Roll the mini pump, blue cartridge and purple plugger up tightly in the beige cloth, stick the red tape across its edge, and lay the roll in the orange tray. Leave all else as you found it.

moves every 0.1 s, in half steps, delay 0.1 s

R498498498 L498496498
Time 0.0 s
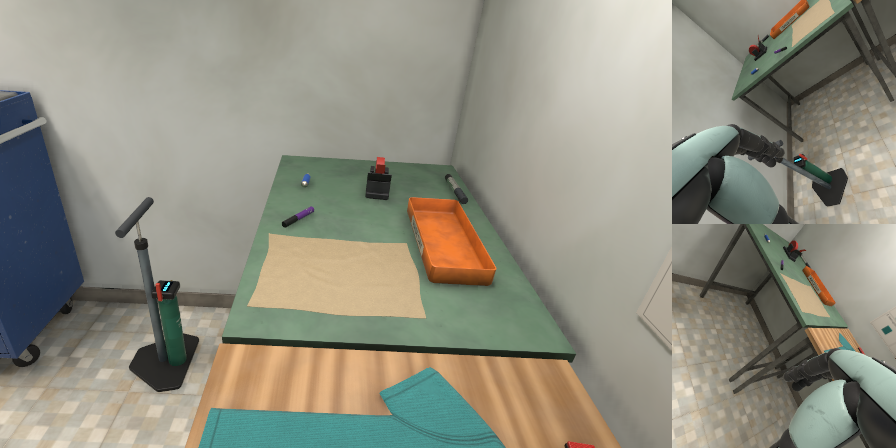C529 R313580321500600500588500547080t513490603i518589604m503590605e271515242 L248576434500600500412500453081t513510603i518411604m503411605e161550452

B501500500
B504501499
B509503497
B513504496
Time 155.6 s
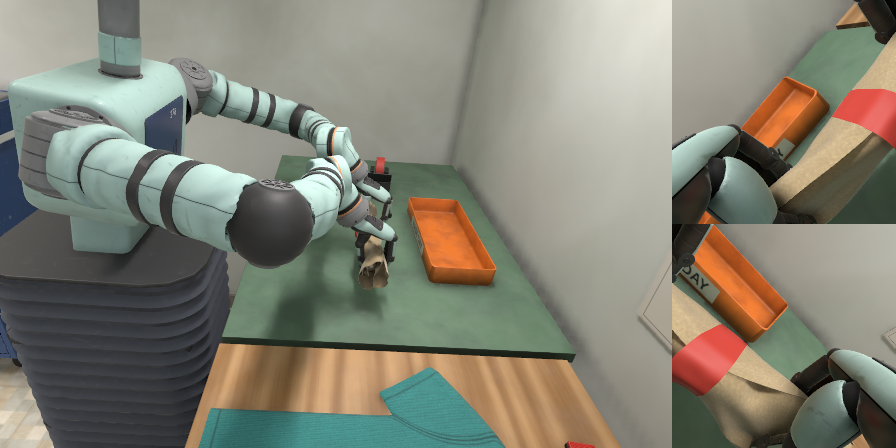C529 R529615419503600500600497494018t513514605i517546606m503543607e487555348 L531614457504600500400504506018t512487604i517456606m503456606e482578529

Lt502482497i500515494m501509496
Lt502481497
Lm502509496
Lt501479496i501514494
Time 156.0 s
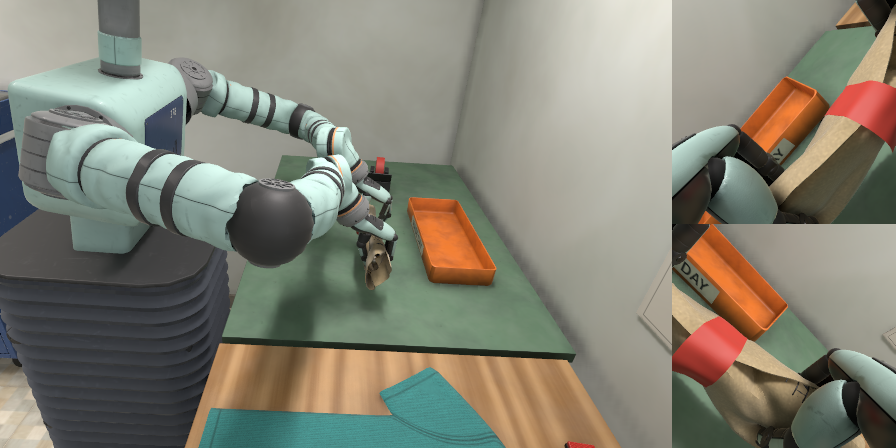C529 R529614419503600500600497494004t513524604i517544605m504536604e487555348 L531615457504600500400504506018t513488604i515457605m502457606e482578529

Rt501514496 Li500514494m501509496
hold
Rt501514496i500490496
Lt500477496i496515493m502509496
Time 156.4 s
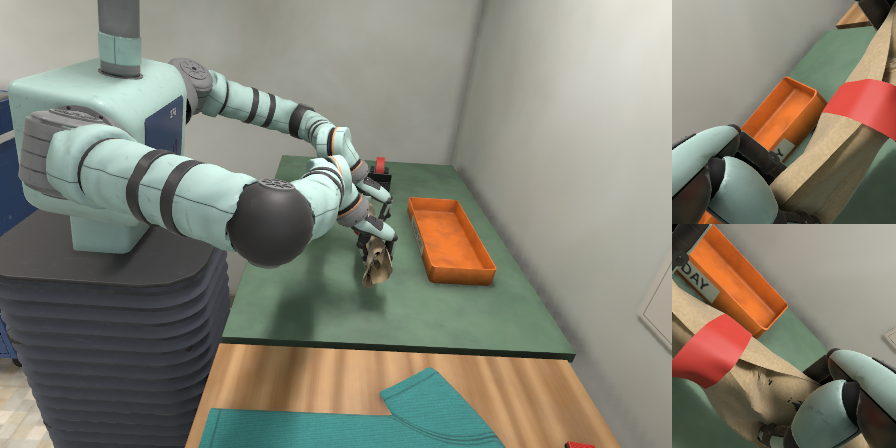C529 R528615419503600500600497494001t513525603i517542605m504535604e487555348 L531614457504600500400504506017t515488604i520458606m502459606e482578529

hold
hold
hold
hold
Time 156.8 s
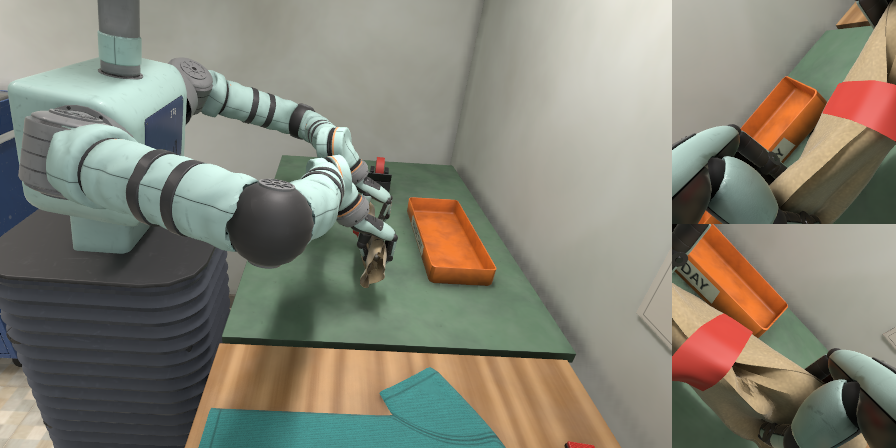C529 R529615419503600500600497494000t513527603i519541604m504535604e487555348 L531614457504600500400504506017t515488604i519458605m506459607e482578529

hold
hold
hold
hold
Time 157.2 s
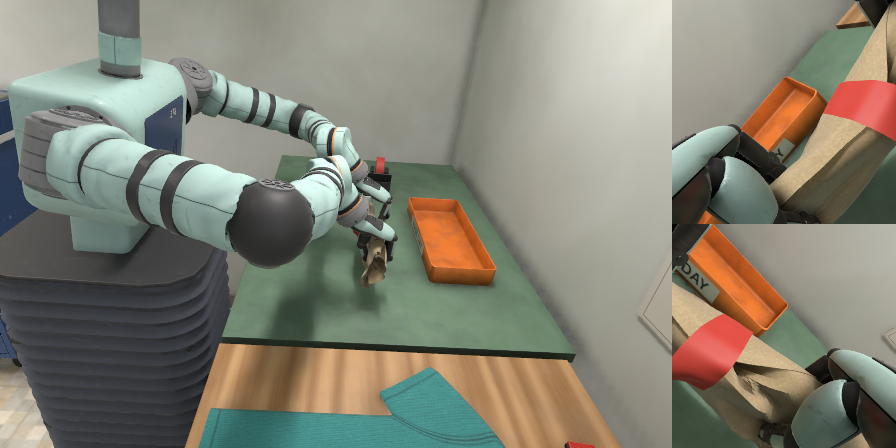C529 R528615419503600500600497494000t513527603i519541604m504535604e487555348 L531614457504600500400504506017t515488604i519458605m507459607e482578529

hold
hold
hold
hold
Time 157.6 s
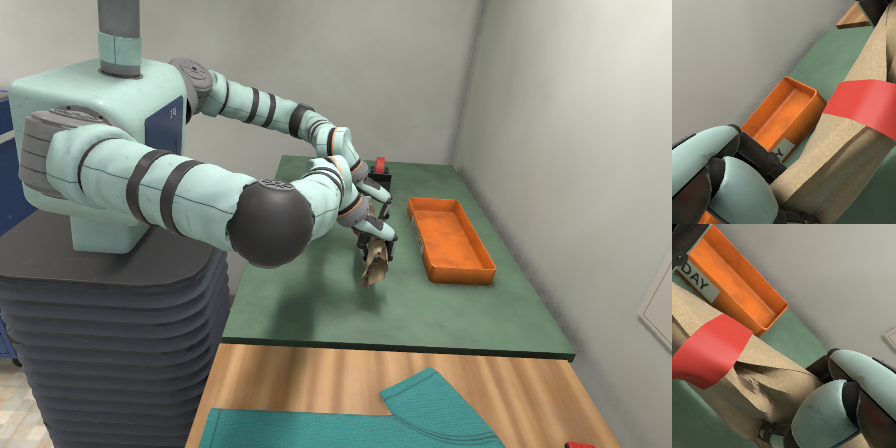C529 R528615419503600500600497494000t513527603i519540604m504535604e487555348 L531614457504600500400504506017t515488604i519458605m507459607e482578529

hold
hold
hold
hold
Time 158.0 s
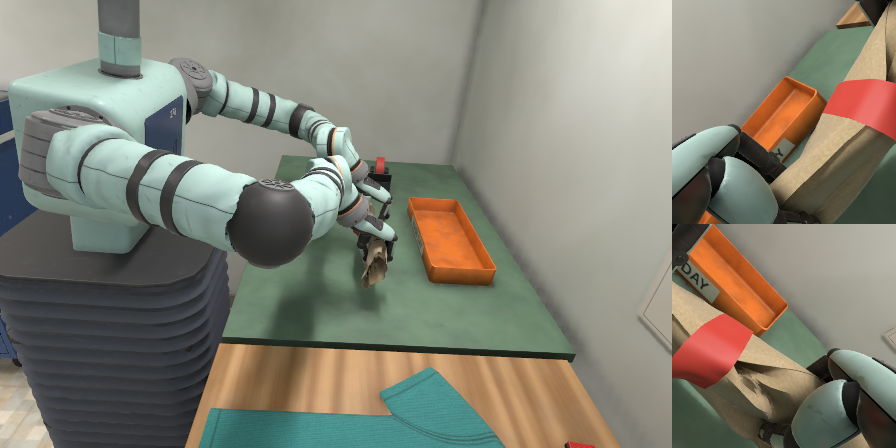C529 R528615419503600500600497494000t513527603i519540604m504536604e487555348 L531614457504600500400504506017t514488604i518458605m507459607e482578529

hold
hold
hold
hold
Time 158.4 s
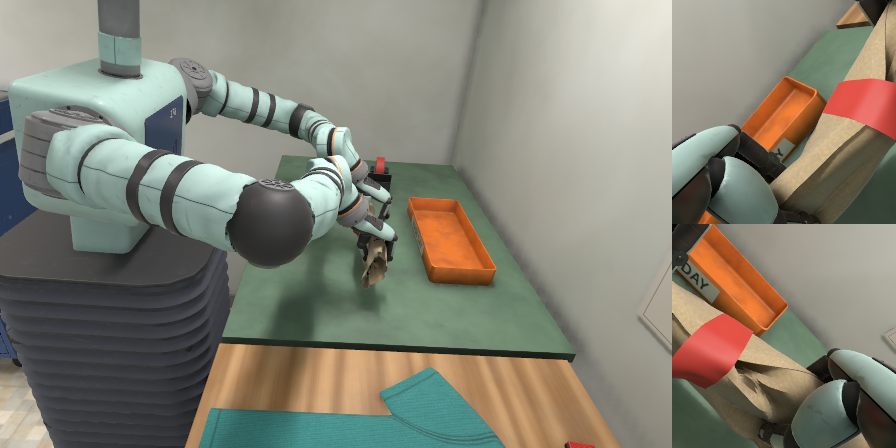C529 R528615419503600500600497494000t513527603i519540604m504536604e487555348 L531614457504600500400504506017t515488604i518458605m507459607e482578529

hold
hold
hold
hold
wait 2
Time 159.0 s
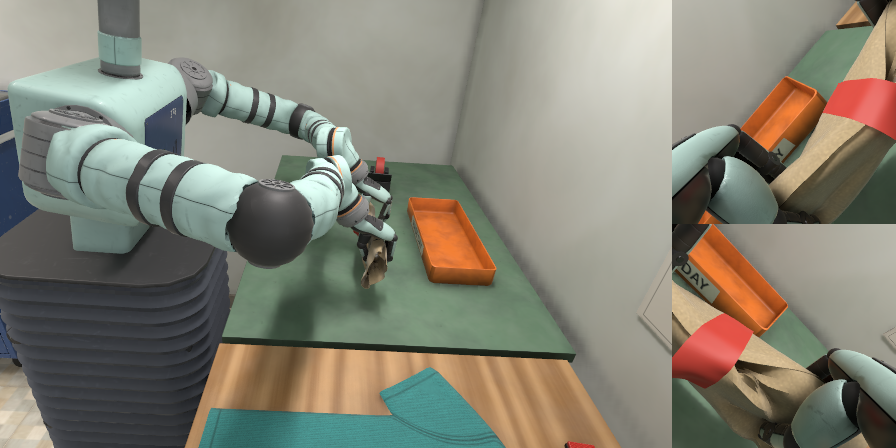C529 R528615419503600500600497494000t513527603i519540604m504536604e487555348 L531614457504600500400504506017t514488604i518458605m507459607e482578529

B502502502
B507512512
B515525525
B520533533
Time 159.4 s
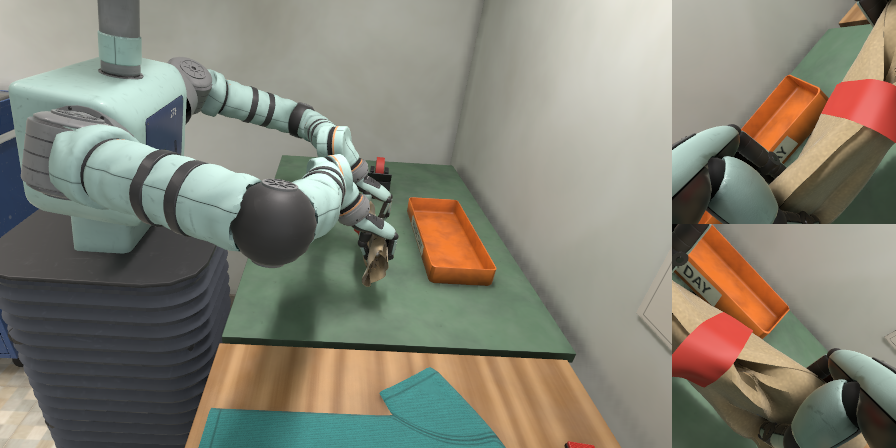C529 R530614421504600501600497496000t513527603i519540604m504536604e489555352 L531614459504600501400504504017t514488604i518458605m507459607e482578533

B521534534
B517528527
B509514514
R488490482
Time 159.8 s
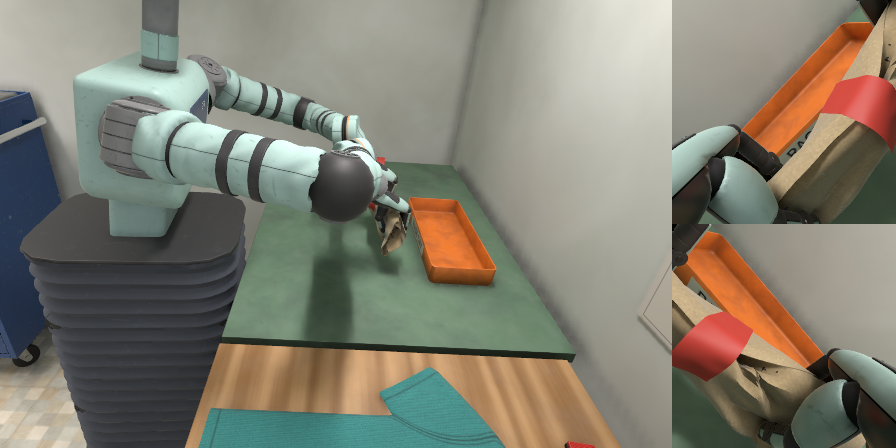C529 R541615453503600499600497506000t513527603i519540604m504536604e506555376 L539616491503600499400503494014t514487605i518460605m506461606e481578555

hold
hold
hold
hold
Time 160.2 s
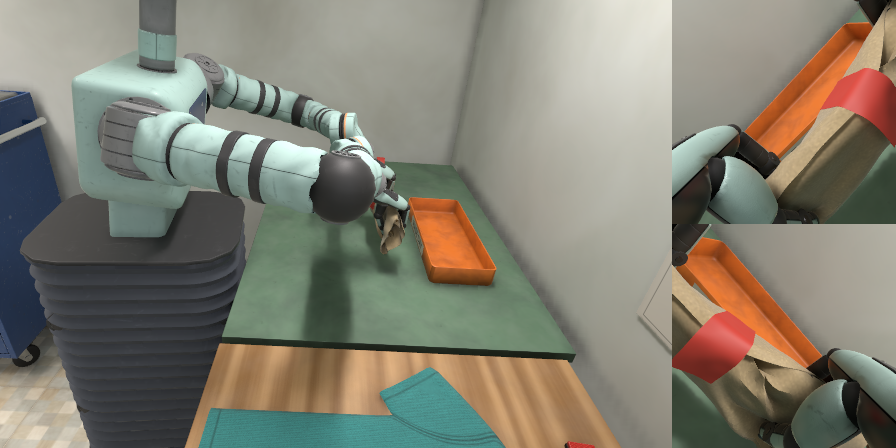C529 R539614449503600501600496506000t513527603i519540604m504536604e506555376 L537614487504600501400504494012t514486604i518460605m506462605e481578555

Lt500480496
hold
hold
hold
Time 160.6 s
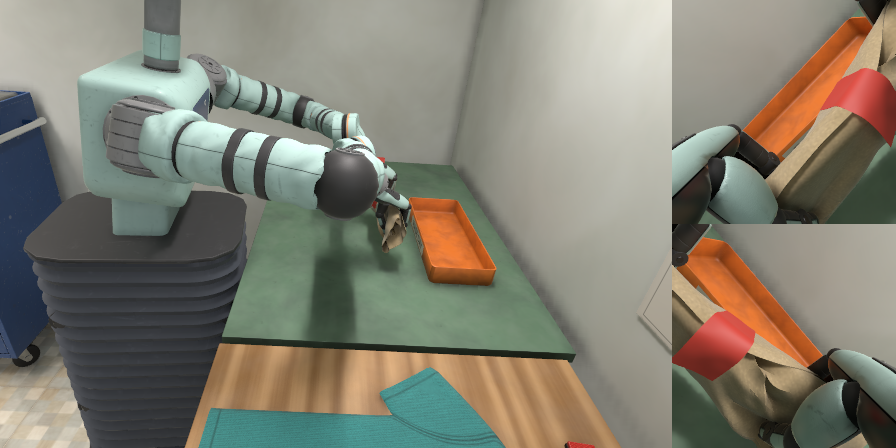C529 R540615451503600500600497506000t513527603i519540604m504536604e506555376 L538615489503600500400503494012t514486604i518460605m506462605e481578555

R498496500
hold
hold
hold
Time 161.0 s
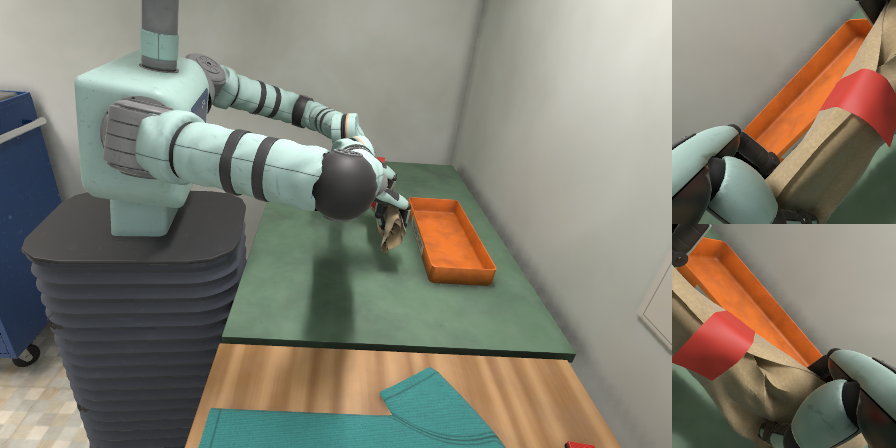C529 R540614451503600501600497506000t513527603i519540604m504536604e506555376 L538615489504600500400504494012t514486604i518460605m506462605e481578555

hold
R508496499 L510496499
R524496501500502498500 L526496501500502498500
R542496503 L544496503500504498500
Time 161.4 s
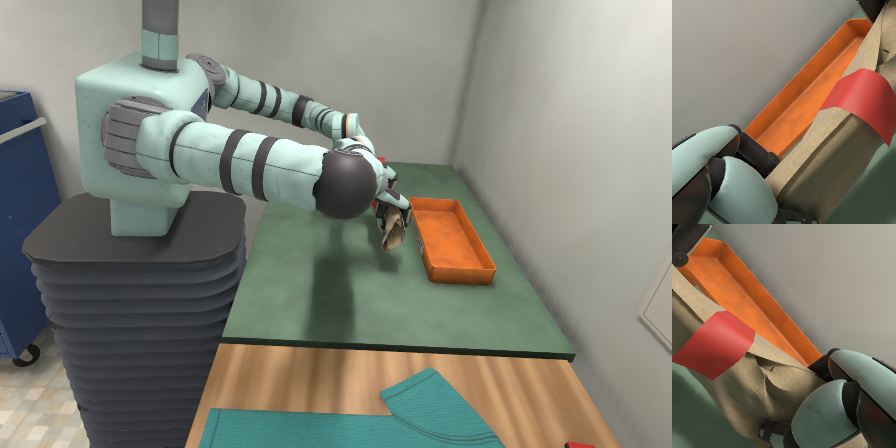C529 R541614451503600501600497506000t513527603i519540604m504536604e506555376 L539615489504600500400504494012t513486604i518460605m506462605e481578555

R558496505500502496500 L562496505500504496500t501479496
R568496506501504494500 L572496506501504494500
R572496504501504494500 L576496507500504496500
R572496504501504494500 L578494507501504494500
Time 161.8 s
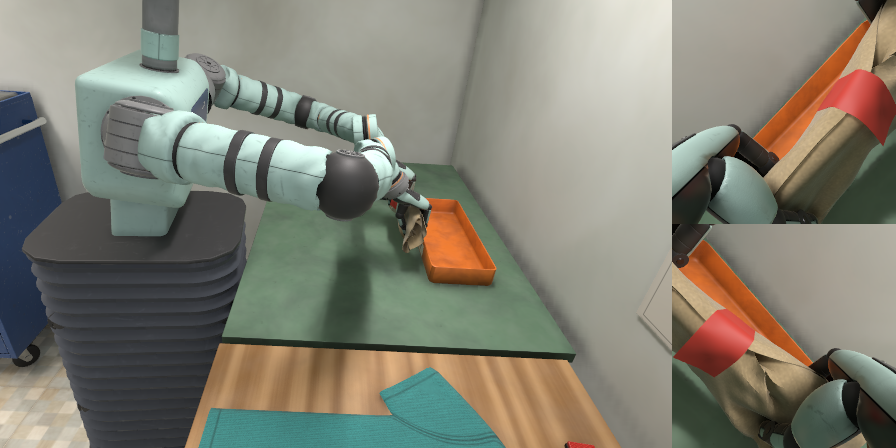C529 R553614452505600500600495503000t513527603i519540604m504536604e507557380 L552615490506600500400506497012t513486604i518460605m506462605e484577551

R572496506501504494500 L576494507501504494500
R568496506501502494500 L572494506501504494500
R560496503501502494500 L566494506501504494500
R544496501 L550492504
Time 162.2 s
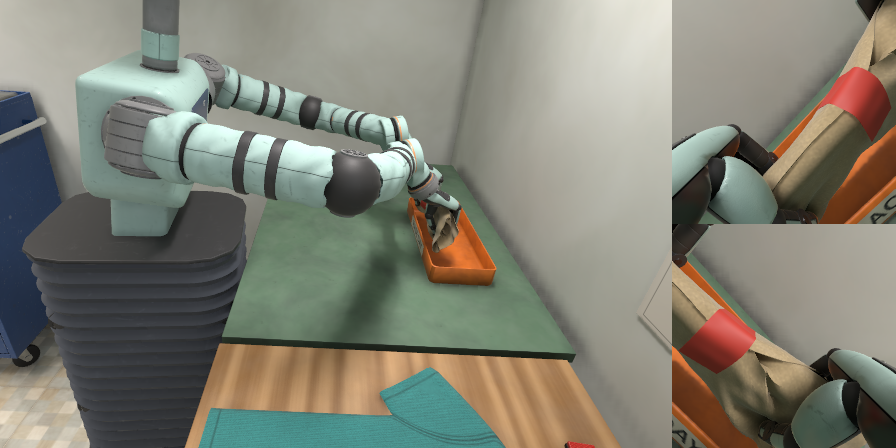C529 R570614453508600500600492501000t513527603i519540604m504536604e509559387 L569615491508600500400508499011t513485604i518460605m506463605e488575543

R528496501500502496500 L530494503500502496500
R512494501 L512494501
Re501496508
hold
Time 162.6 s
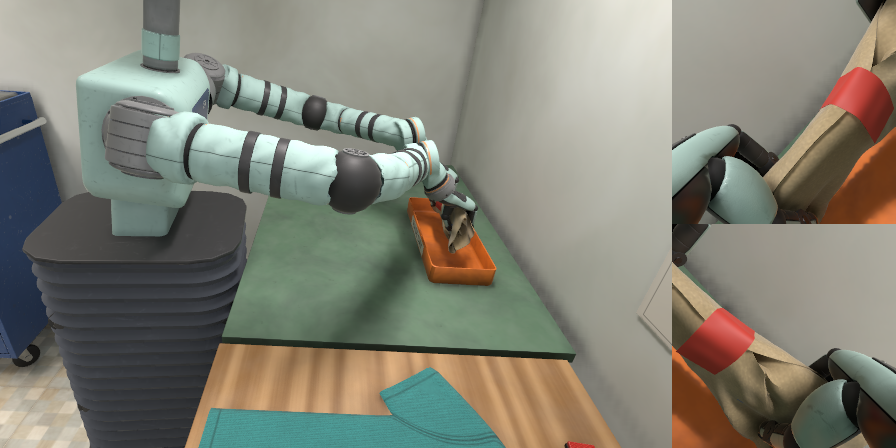C529 R577614454509600500600491499000t514527603i519540604m504536604e509560391 L578615492510599500401510501011t513485604i518460605m506462605e490574538

hold
hold
hold
hold
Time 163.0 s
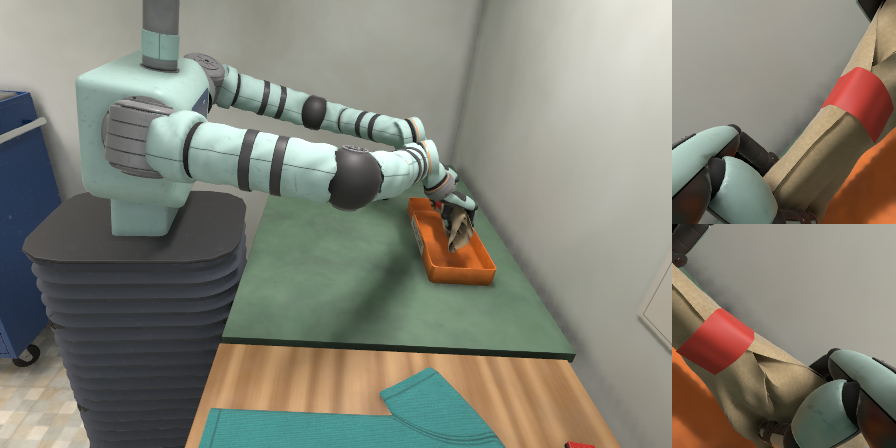C529 R577614454510600500599490499000t514527603i519540604m504536604e509559391 L578614492511599500401511501011t513485604i518460605m506462605e490574538

hold
hold
hold
hold
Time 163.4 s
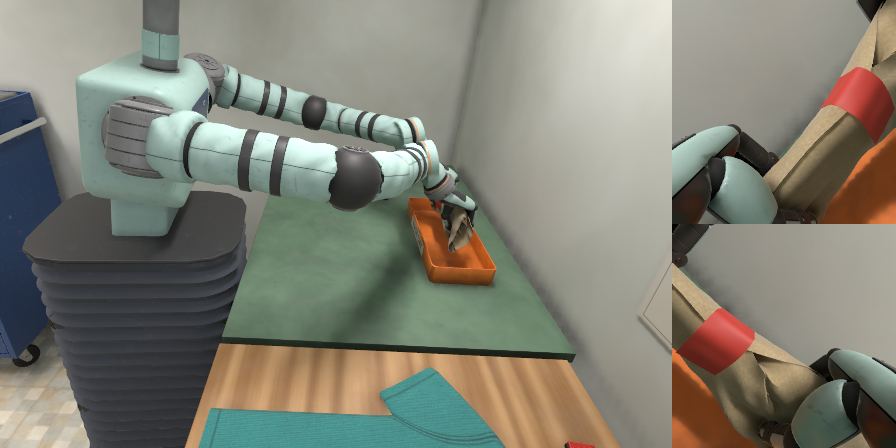C529 R577614454510599500599490499000t514527603i519540604m504536604e509559391 L578614492511599500401511501011t513485604i518460605m506462605e490574538

hold
hold
hold
hold
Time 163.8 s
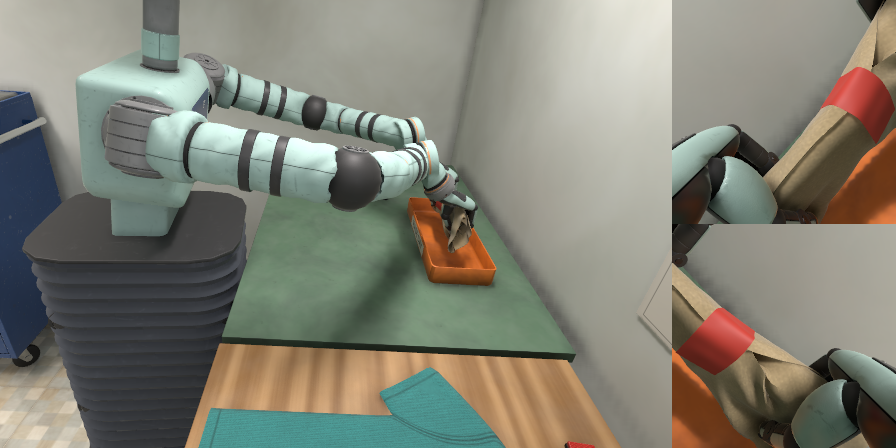C529 R577614454510599500599490499000t514527603i519540604m504536604e509559391 L578614492511599500401511501011t513485604i518460605m506462605e490574538

hold
hold
hold
hold
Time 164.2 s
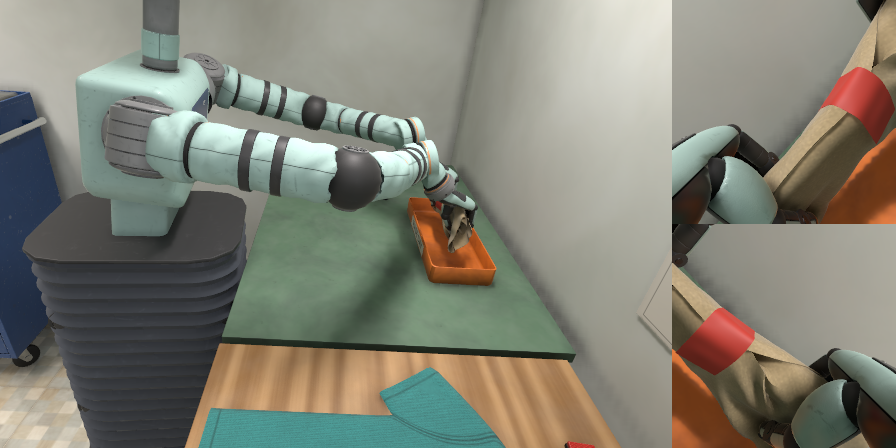C529 R577614454510599500599490499000t514527603i519540604m504536604e509559391 L578614492511599500401511501011t513485604i518460605m506462605e490574538

hold
hold
R498508500 L498506500
R500520500 L500518500
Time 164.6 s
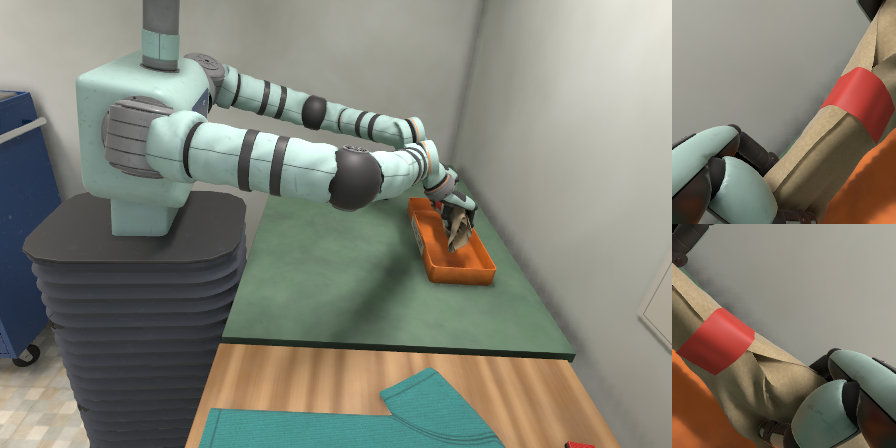C529 R577614454510599500599490499000t514527603i519540604m504536604e509559391 L578615492511599500401511501011t513485604i518460605m506462605e490574538

R500528500 L500526500500502500500
R500530498i498492497 L498530500
R498530500 L498528500
R496526500t501513496 L496526500
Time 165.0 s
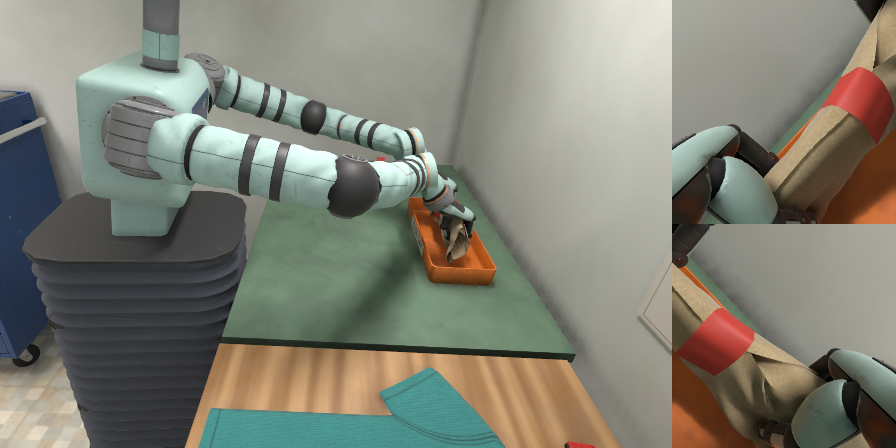C529 R578622454510600500600490499000t513527603i518540605m504536604e509564393 L579623492510599500401510501011t513485604i518460605m506462605e490578536

R496526500i499491496 L496524500
R496526500 L496524500
R498524498 L496520500
R498518498 L496516500e503502492
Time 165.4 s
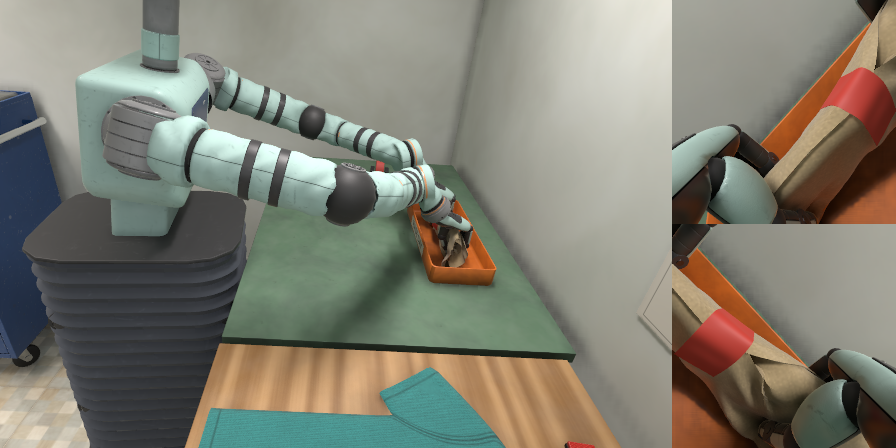C529 R578628454510600500600490499000t514527603i519540605m504536604e508567394 L578628492510599500401510501011t513485604i518460605m506462605e489580535

R496510500 L496508500
hold
hold
hold
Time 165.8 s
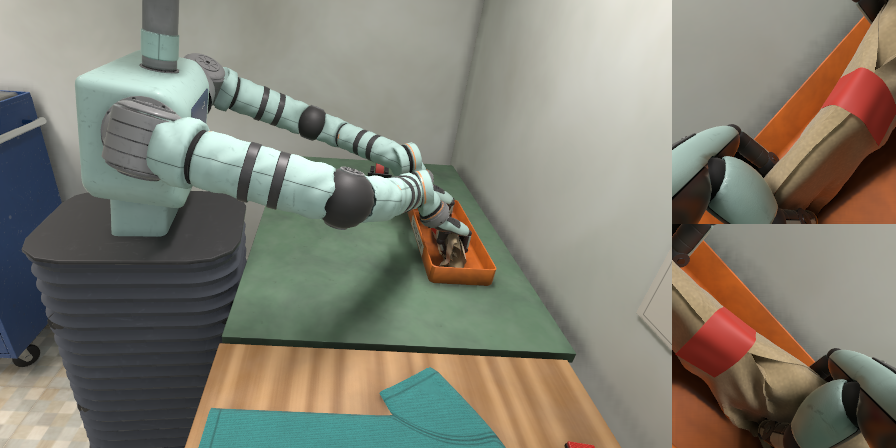C529 R578630454510599500599490499000t514527603i519540604m504536604e508569394 L578630492510599500401510501011t513484604i518460605m506462605e489580535

hold
hold
hold
hold
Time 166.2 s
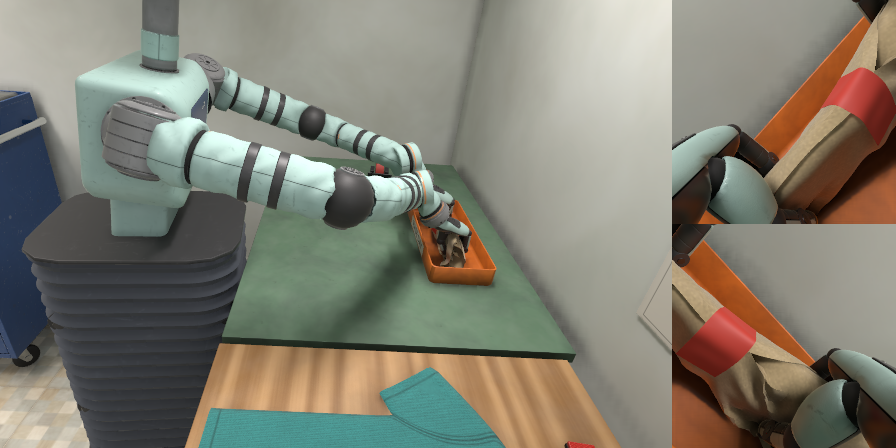C529 R578630454510599500599490499000t514528603i519540604m504536604e508569395 L578630492510599500401510501011t513484604i518460605m506462605e489580535

Ri498493497m500497499 Li498512495
Rt500504499i499502500m499508502 Lt500488498i499501499m498496500
Rt499487502i499521503m499528504 Lt500503500i501479503m498480502
Rt499475502i500534502m499535503 Lt500513500i502469501m498465500
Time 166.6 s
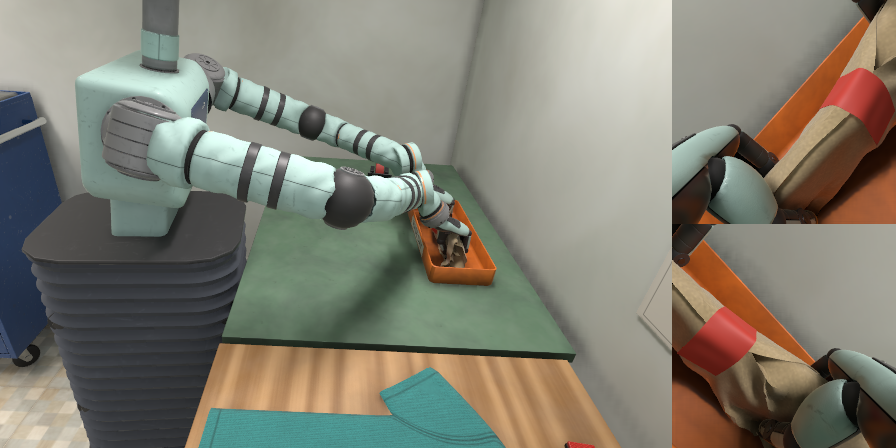C529 R578630454510599500599490499000t514528603i518542605m503540605e508569395 L578630492510599500401510501013t513484604i518458605m505459606e489580534

Rt499473501i500531500m501528500 Lt500516500i500469499
R498500500t499475499i499518498m502514498 Lt499516499i499480497m499484498
Rt499481497m501509497 L500498500t499512499i499491498m500492498
Rt499486497 Lm500496499
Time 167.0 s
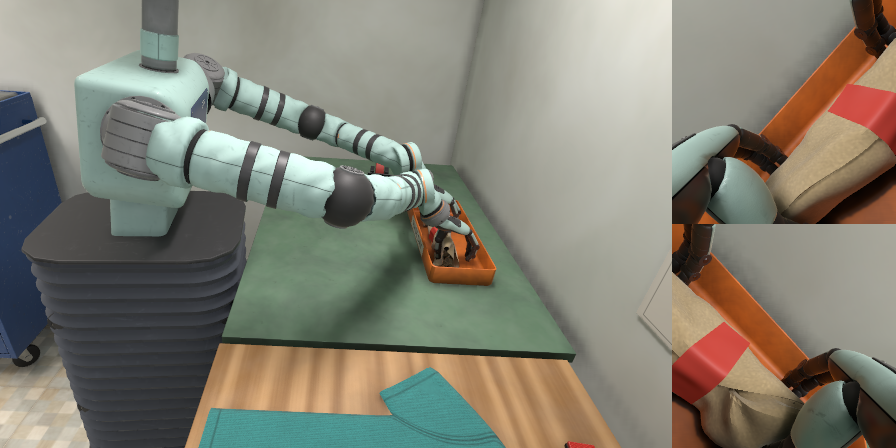C529 R578630454510600500600490499058t513503605i518575606m503572606e508568395 L578630492510599500401510501059t513498604i518424605m504427605e489580535

Rm500503499 Lt500505500m500497500
Rt500496499m500501500
Rt500499501 Lt500501500i500501500
R498498500t500502501
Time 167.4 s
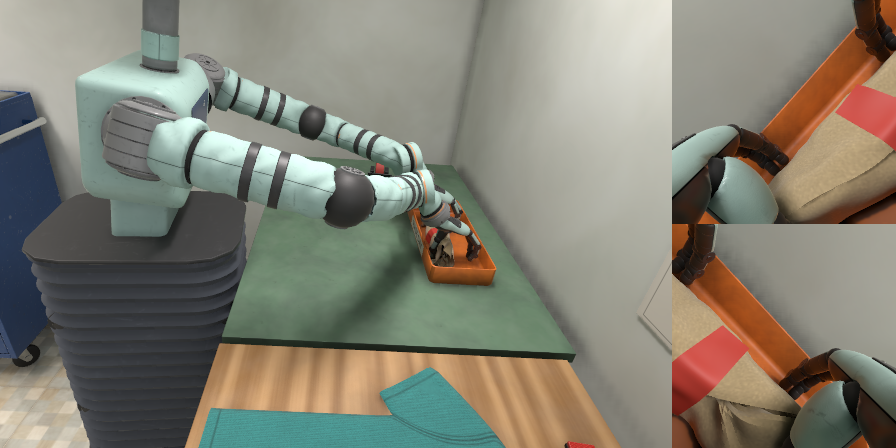C529 R578630454510600500600490499070t512493602i518576606m503577605e508569395 L579630492510599500401510501067t513503604i518423605m504423605e489580534

Rt500503501 Lt500499500
Rt500505501 L498496500t500498500
R498498500t500506501 Lt500497500
Rt500506501 L500496500t500497500
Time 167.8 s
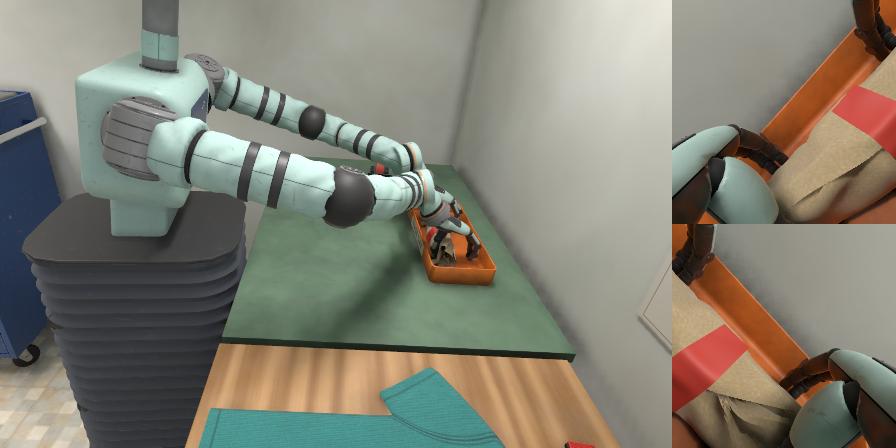C529 R578630454510600500600490499067t512497604i518576606m503577605e508568395 L578630492510599500401510501065t513501604i518424605m504423605e489580534

Rt500506501 Lt500497500
Rt500506500
R500498500
Rt501505500 L498496500
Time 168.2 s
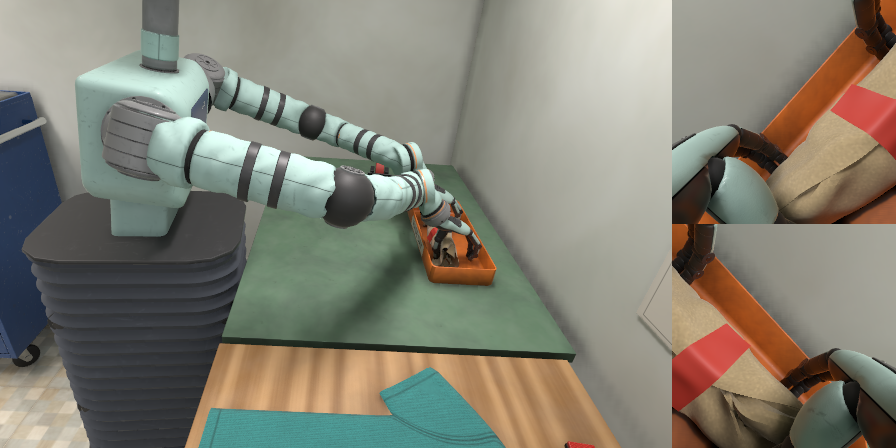C529 R578630454510600500600490499063t512501604i518576606m503577605e508568395 L579630492510599500401510501063t513499604i518424605m504423605e489580534

hold
R498496500 L498494500
hold
Rt500500501
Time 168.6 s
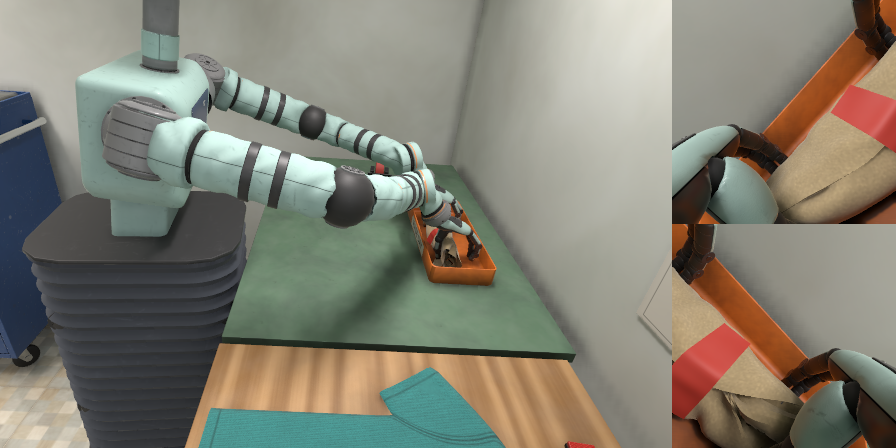C529 R578630454510600500600490499060t513504604i518576606m503577605e508568395 L579630492510599500401510501062t513498604i518424605m504423605e489580534

R498496500 L498496500
hold
R498494500t500499500 L498492500
R498480500 L498480500
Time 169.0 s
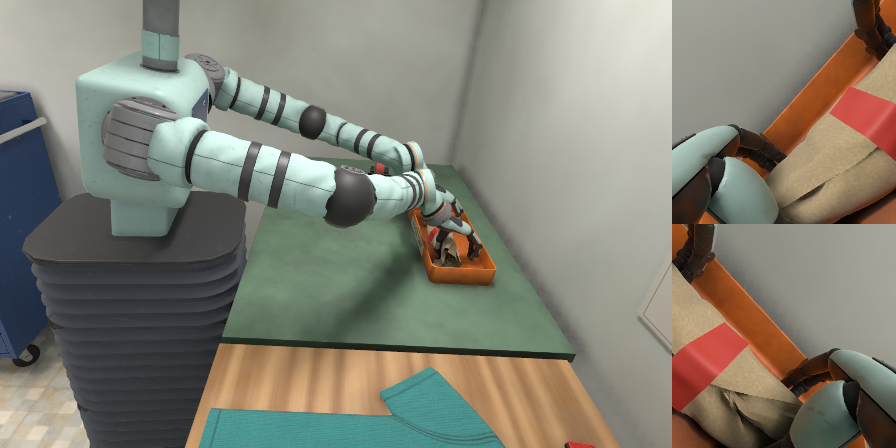C529 R579630454510600500599490499060t513504605i518576606m503577605e508568395 L579629492510599500401510501062t513498604i518424605m504423605e490580534

R498466500t500499500 L498466500
R496456500t500499500e504474498 L496456502
R496450500 L494452499
R492448499 L492448499
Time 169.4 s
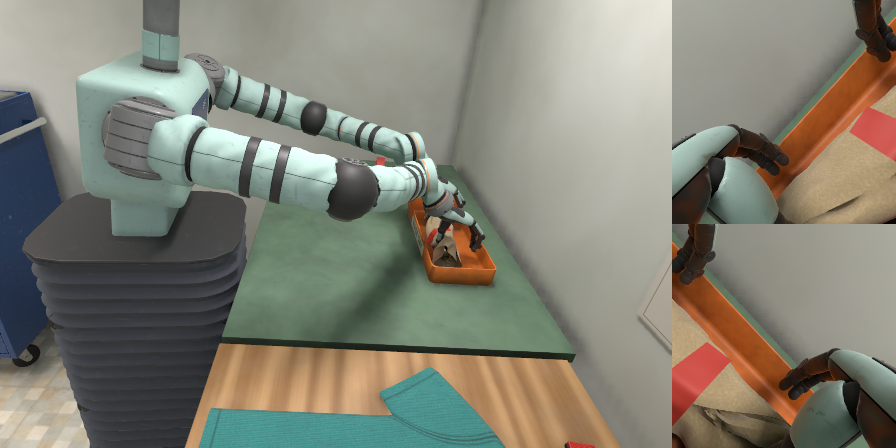C529 R579622454510599500599490499062t513502605i518576606m503577605e509565394 L579622492511599500401511501062t513498604i518424605m504423605e490577536

R486446498 L486446500
R474440499 L474440501
R464436500 L464436500
R466446500 L464446500
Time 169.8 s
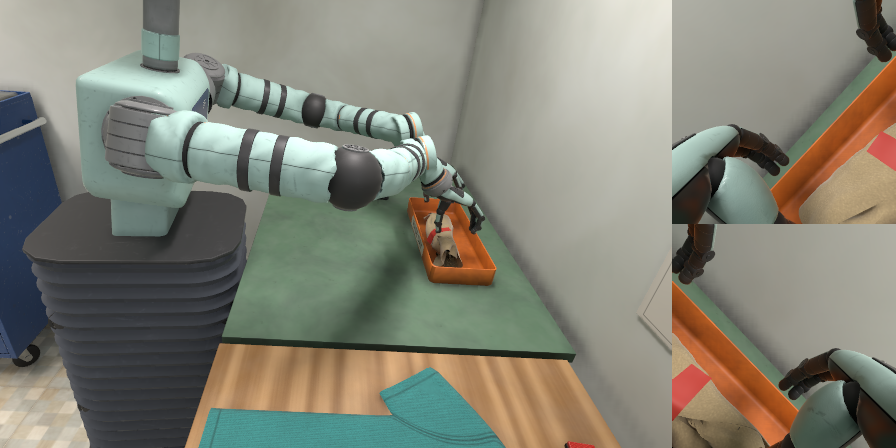C529 R575610454510599501599490499062t513502605i518576606m503577605e509558390 L575610492511599500401511501062t513498604i518424605m504423605e490573540

R474460501 L474462501
R486478500 L486478500
hold
R498498500
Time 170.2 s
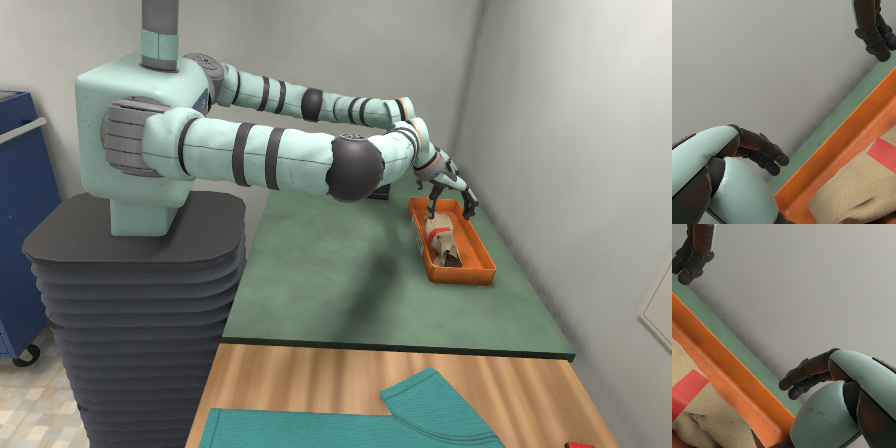C529 R570603454510599500599490499062t513502605i518576606m503577605e509554387 L571603492511599500401511501062t513498604i518424605m504423605e489570544

hold
hold
hold
L496496502
L496496502
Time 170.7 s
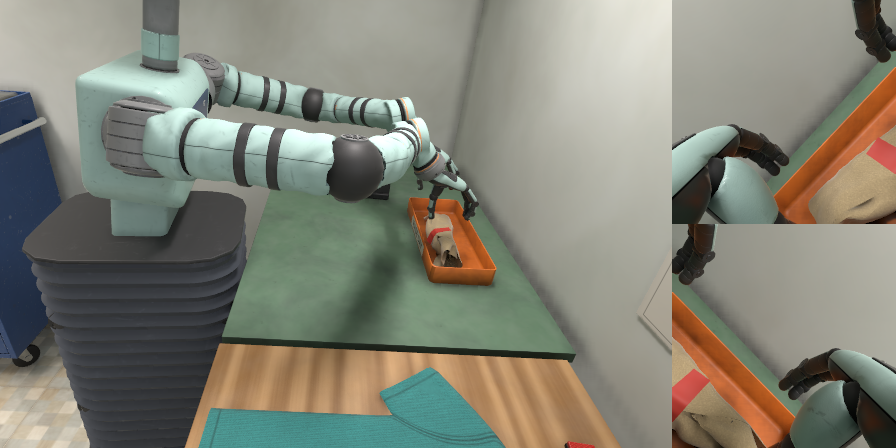C529 R570604454510599500599490499062t513502605i518576606m503577605e509554387 L571603492510599500401510501062t513498604i518424605m504423605e489570544

hold
hold
hold
hold
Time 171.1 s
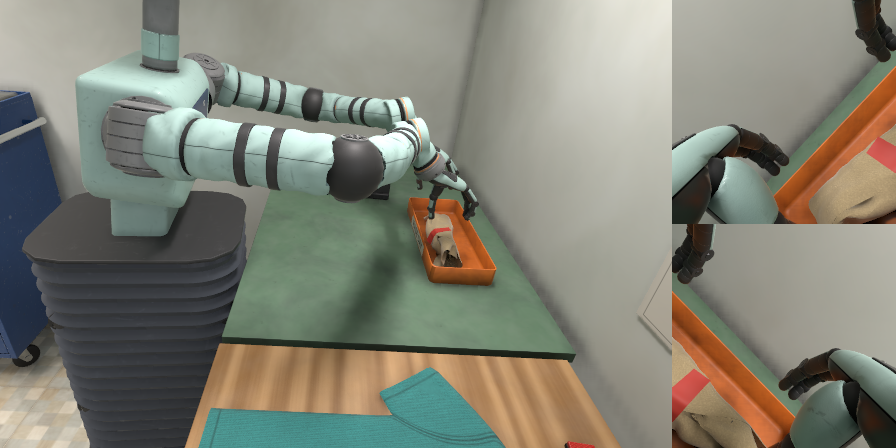C529 R570604454510599500599490499062t513502605i518576606m503577605e509554387 L571603492510599500401510501062t513498604i518424605m504423605e489570544

hold
hold
hold
hold
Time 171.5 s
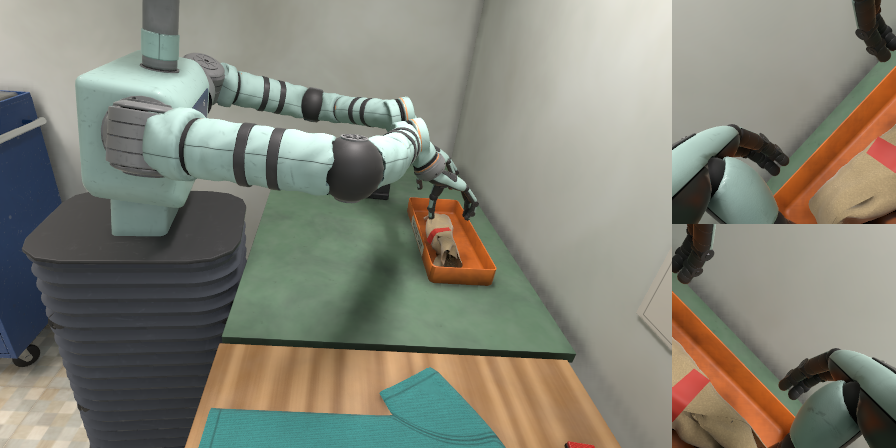C529 R570604454510599500599490499062t513502605i518576606m503577605e509554387 L571603492510599500401510501062t513498604i518424605m504423605e489570544

done
